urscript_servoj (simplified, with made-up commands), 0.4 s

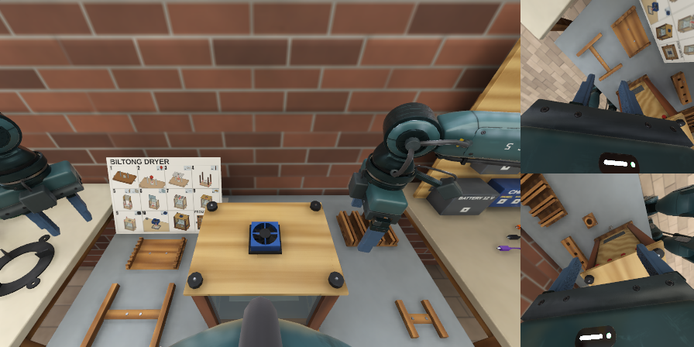R joints 110 55 -108 124 -82 82 -11, 373 -205 363, 1 1 -100, -97 22 -1, 100. L joints 102 82 -99 114 93 -92 72, 375 391 360, -1 0 -100, 65 -76 0, 44. Torso joints 492. Base. Head 0 40. Camera 114 0 709, 77 0 -64, 0 -100 0
right: servoj([1.9126, 0.9575, -1.8783, 2.1585, -1.4265, 1.4353, -0.1848])
right: rq_move(23)
left: servoj([1.7742, 1.4316, -1.7194, 1.9929, 1.6228, -1.6113, 1.2638])
left: rq_move(152)
set_torso([0.492])
set_base([0.000, 0.000, 0.0000])
set_head([0.0008, 0.6983])

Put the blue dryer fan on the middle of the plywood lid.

right: servoj([1.9133, 1.2018, -1.8865, 2.1277, -1.4600, 1.5079, -1.0210])
left: servoj([1.7718, 1.4320, -1.7214, 1.9942, 1.6197, -1.6078, 1.2646])
set_torso([0.493])
set_base([0.000, 0.000, -0.0003])
set_head([0.0025, 0.6977])
